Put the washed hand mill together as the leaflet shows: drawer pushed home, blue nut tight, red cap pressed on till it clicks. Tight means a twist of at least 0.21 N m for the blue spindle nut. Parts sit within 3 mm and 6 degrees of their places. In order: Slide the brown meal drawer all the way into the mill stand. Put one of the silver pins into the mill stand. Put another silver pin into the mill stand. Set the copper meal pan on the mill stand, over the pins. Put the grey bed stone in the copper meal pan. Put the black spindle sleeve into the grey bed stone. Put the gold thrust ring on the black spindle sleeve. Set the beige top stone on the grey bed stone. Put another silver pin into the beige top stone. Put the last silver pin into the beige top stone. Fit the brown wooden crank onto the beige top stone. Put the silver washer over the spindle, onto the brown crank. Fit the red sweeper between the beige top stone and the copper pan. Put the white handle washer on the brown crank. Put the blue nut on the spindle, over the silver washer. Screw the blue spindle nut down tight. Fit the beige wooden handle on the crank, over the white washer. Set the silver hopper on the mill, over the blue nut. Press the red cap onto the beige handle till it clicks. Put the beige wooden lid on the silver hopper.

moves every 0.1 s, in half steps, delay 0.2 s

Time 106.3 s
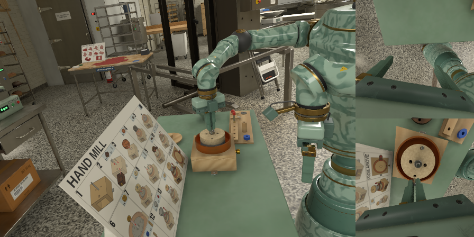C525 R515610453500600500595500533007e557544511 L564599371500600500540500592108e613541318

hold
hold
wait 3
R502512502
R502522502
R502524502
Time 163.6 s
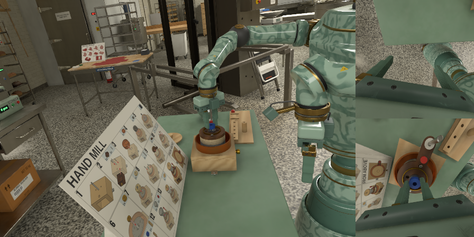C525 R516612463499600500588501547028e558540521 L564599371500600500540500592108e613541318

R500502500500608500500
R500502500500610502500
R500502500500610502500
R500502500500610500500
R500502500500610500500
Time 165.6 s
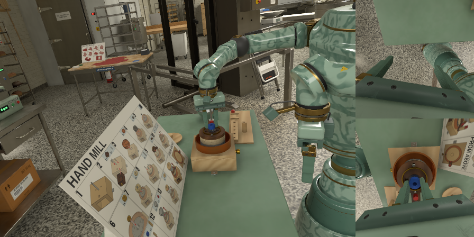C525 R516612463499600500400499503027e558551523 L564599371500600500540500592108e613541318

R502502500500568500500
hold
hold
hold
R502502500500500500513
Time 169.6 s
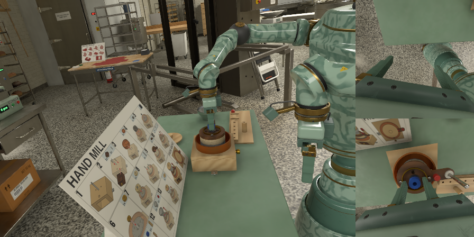C525 R516612463500600499498501600040e558537520 L564599371500600500540500592108e613541318

R502498500
R502498500500500500477
hold
hold
hold
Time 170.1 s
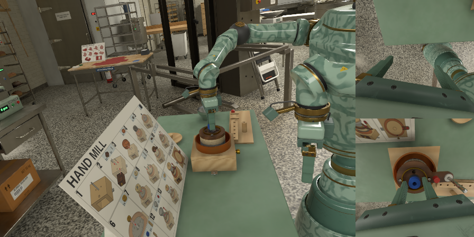C525 R516612463500600500493500600027e558537520 L564599371500600500540500592108e613541318

R500500500500524500500
R500500500500566500500
R500500500500598500500
R500500500500608500500
R500500500500608500500e498516504
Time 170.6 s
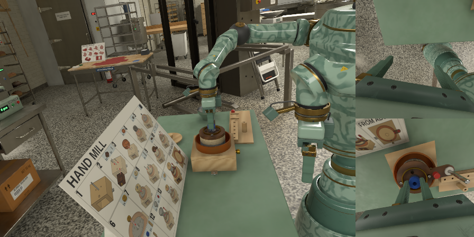C525 R516612463500600500523500597027e558537520 L564599371500600500540500592108e613541318

R500500502500608500500
R500500502500610500500
R500500502500608500500
R500500502500608500500
R500500500500608500500
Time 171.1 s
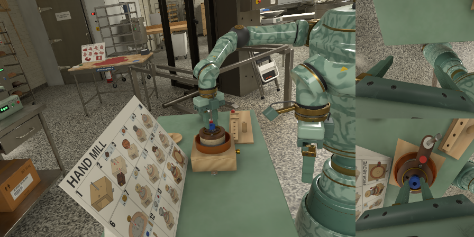C525 R516612463500600500594500535027e557540521 L564599371500600500540500592108e613541318

R500500500500610500500
R500500500500608500500
R500500502500608500500
R500500502500610500500
R500500502500610500500
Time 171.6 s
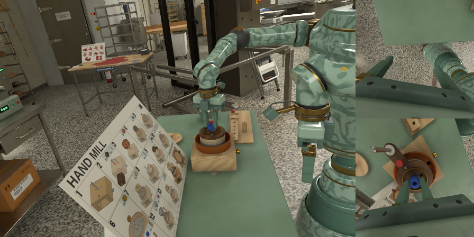C525 R516612463500600500581500442027e557542521 L564599371500600500540500592108e613541318

R500500500500608500500
R500500500500608500500
R500500500500608500500
R500500500500610500500
R500500500500608500500
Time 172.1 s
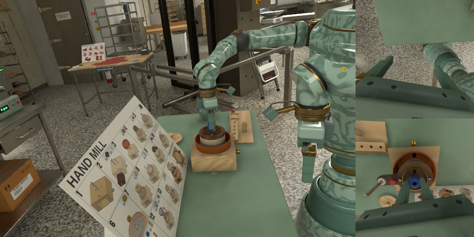C525 R516612463500600500487500401027e557545522 L564599371500600500540500592108e613541318

R500500500500608500500
R500500500500608500500
R500500500500610500500
R500500500500608500500
R500500500500608500500
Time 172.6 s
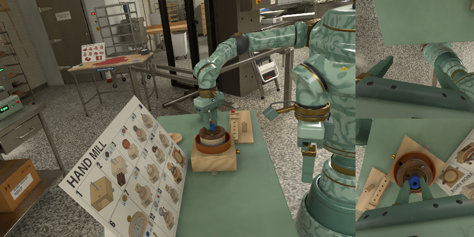C525 R516612463500600500415500447027e557548523 L564599371500600500540500592108e613541318

R500500500500608500500
R500500500500608500500
R500500500500610500500
R500500500500586500500
R500500500500544500500
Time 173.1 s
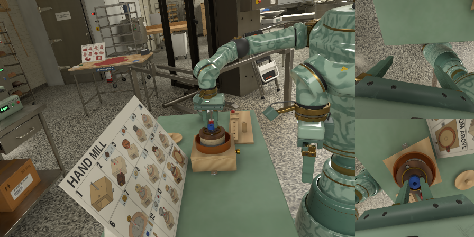C525 R516613463500600500409500541027e558552523 L564599371500600500540500592108e613541318

hold
hold
hold
R500500500500500500513
hold
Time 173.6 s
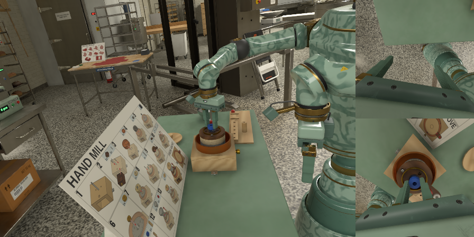C525 R516613463500600500425500566027e558554523 L564599371500600500540500592108e613541318

hold
hold
R502498500500476500500
R502498500500434500500
R502498500500402500500
R500500500500392500500
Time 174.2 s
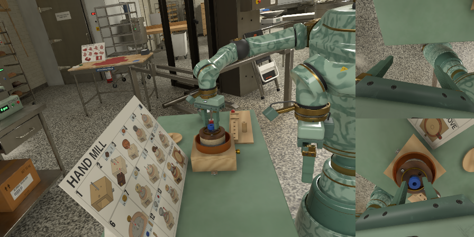C525 R516613463500600500421500562040e558553523 L564599371500600500540500592108e613541318

R500500500500392500500
R500498500500392500500
R502498502500392500500
R502498502500392500500
R500498500500392500500
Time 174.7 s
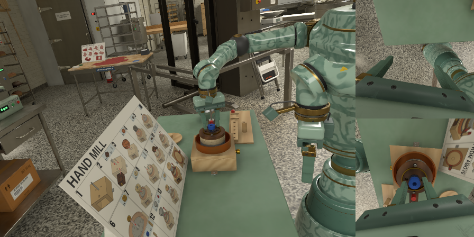C525 R516613463500600500404500473040e557549523 L564599371500600500540500592108e613541318

R500500500500392500500
R500500500500392500500
R502498500500390500500
R502498500500390500500
R502498500498392500500
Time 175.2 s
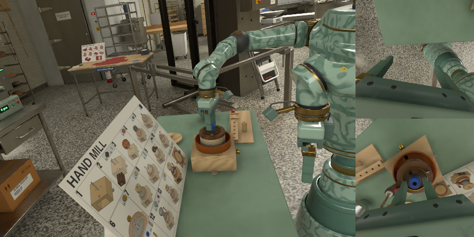C525 R516613463500600500468500405040e557545522 L564599371500600500540500592108e613541318

R500498500498392500500
R500500500500392500500
R500500500500392500500
R500498500500392500500
R500498502500392500500
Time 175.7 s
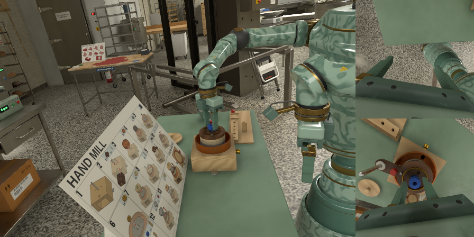C525 R516613463500600500562500421040e557542521 L564599371500600500540500592108e613541318

R502500502500390500500
R502498500498392500500
R502498500500392500500
R500498502500392500500
R500500500500390500500
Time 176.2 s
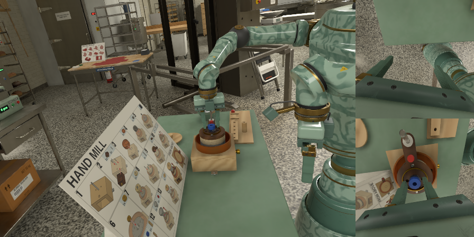C525 R516613463500600499600500507040e557540521 L564599371500600500540500592108e613541318

R500500500500390500500
R502500500500390500500
R502498500500392500500
R500498500500392500500
R500498500500416500500
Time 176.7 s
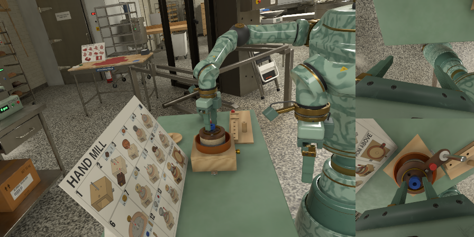C525 R516613463500600500549500587040e558538520 L564599371500600500540500592108e613541318

R500498500500458500500
R502500500500488500500
hold
hold
R500498502500502500477
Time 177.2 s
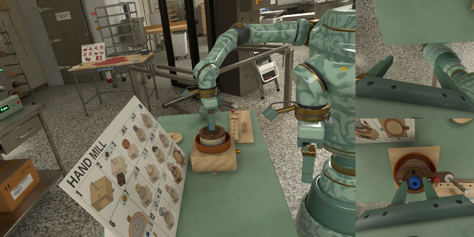C525 R516613463500600500493500600040e558537519 L564599371500600500540500592108e613541318

hold
R500498500500500500500
hold
R500498500500524500500
R500498500500566500500
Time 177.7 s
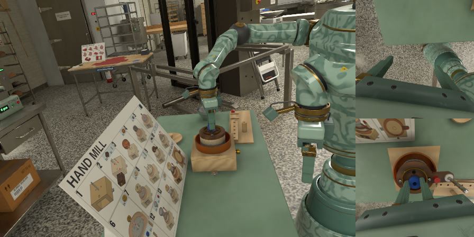C525 R516613463500600500493500600027e558537519 L564599371500600500540500592108e613541318

R500500500500596500500
R500500500500606500500
R500500500500608500500
R500500500500608500500e500512506
R500500502500610500500
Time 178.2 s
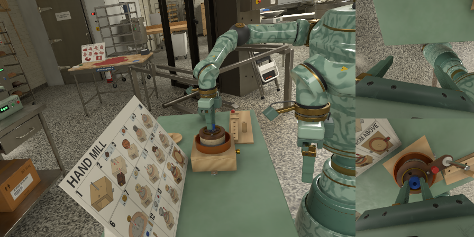C525 R516613463500600500550500586027e558538520 L564599371500600500540500592108e613541318

R500500500500608500500
R500500500500610500500
R500500500500608500500
R500500500500608500500
R500500500500608500500
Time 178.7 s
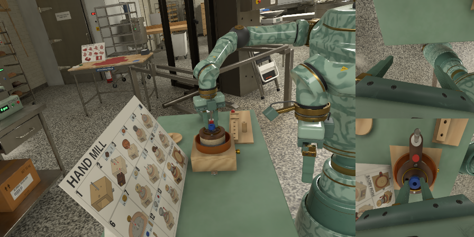C525 R516613463500600500600500507027e557541521 L564599371500600500540500592108e613541318

R500500500500610500500
R500500500500610500500
R500500500500608500500
R500500500500608500500
R500500500500608500500
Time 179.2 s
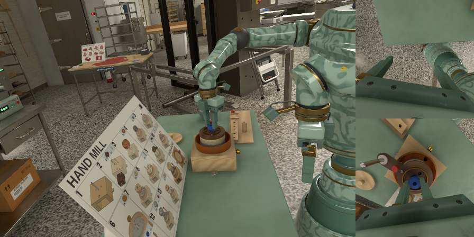C525 R516613463500600500560500420027e557543521 L564599371500600500540500592108e613541318

R500500500500608500500
R500500500500608500500
R500500500500610500500
R500500500500608500500
R500500500500608500500
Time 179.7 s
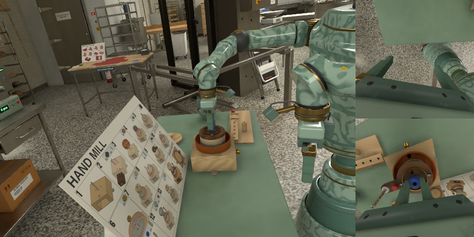C525 R516613463500600500468500405027e557545522 L564599371500600500540500592108e613541318

R500500500500608500500e500520504
R500500500500610500500
R500500500500608500500
R500500500500608500500
R500500500500608500500
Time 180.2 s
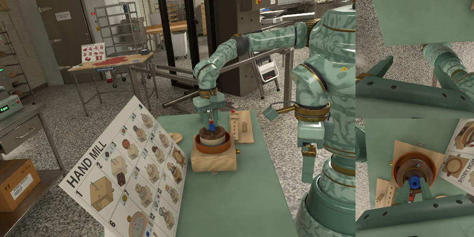C525 R516613463500600500401500484027e557550523 L564599371500600500540500592108e613542318

R500500500500608500500
R500500500500586500500
R500500500500544500500
R500500500500512500500
hold
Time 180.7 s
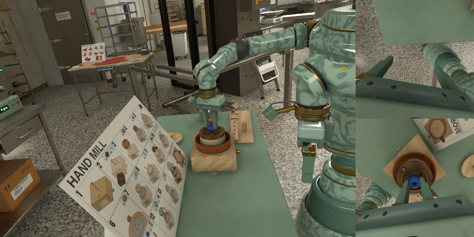C525 R516613463500600500421500561027e558553523 L564599371500600500540500592108e613541318

hold
R500500500500500500513
hold
hold
R502498500
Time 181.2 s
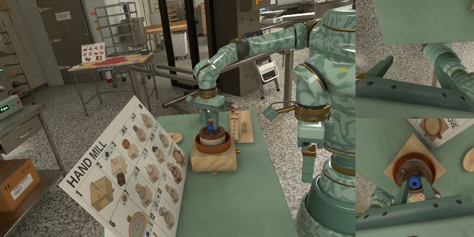C525 R516613463500600500425500566040e558554523 L564599371500600500540500592108e613541318

R502498500500476500500
R502498500500434500500
R502500500500404500500
R500498500500394500500
R500498502500392500500
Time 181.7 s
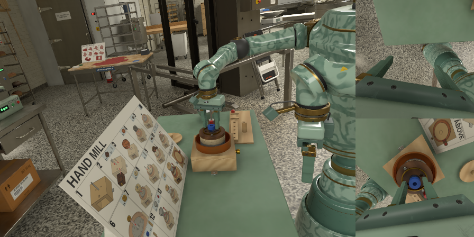C525 R516613463500600500405500532040e558552523 L564599371500600500540500592108e613541318

R500498502500392500500
R502500500500390500500
R502500500500390500500
R500498500498392500500
R500498500498392500500
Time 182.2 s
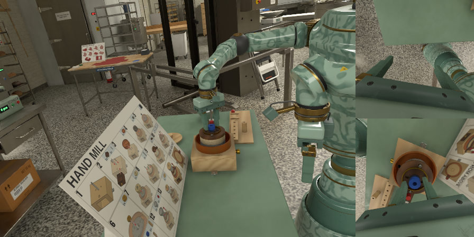C525 R516613463500600500416500446040e557548522 L564599371500600500540500592108e613541318

R500498500500392502500
R502498500500392502500
R502500500500392500500
R500498500500392500500
R500498502500390500500
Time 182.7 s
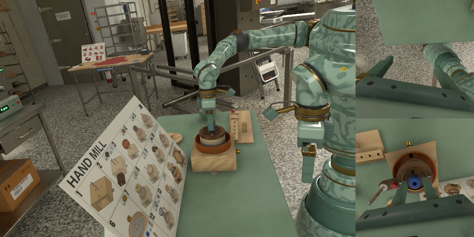C525 R516613463500600500497500400040e557545522 L564599371500600500540500592108e613541318

R502498500500392500500
R502500500500392500500
R500500500500392500500
R500498502500390500500
R500498502500390500500
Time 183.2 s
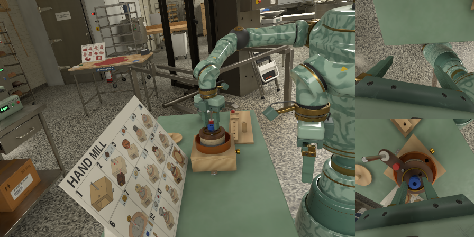C525 R516613463500600500582500442040e557542521 L564599371500600500540500592108e613541318

R500498500500392500500
R502500500500392500500
R502500500500392500500
R500498500500392500500
R500498500500392500500
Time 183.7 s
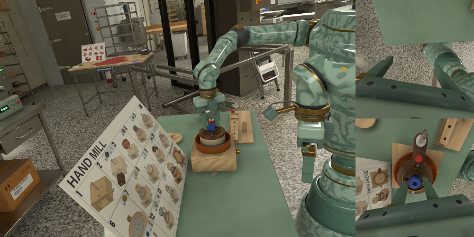C525 R516613463500600500593500536040e557540520 L564599371500600500540500592108e613541318

R500500500500392500500
R502500500500390500500
R500498500500390500500
R502498500500414500500
R502498500500458500500
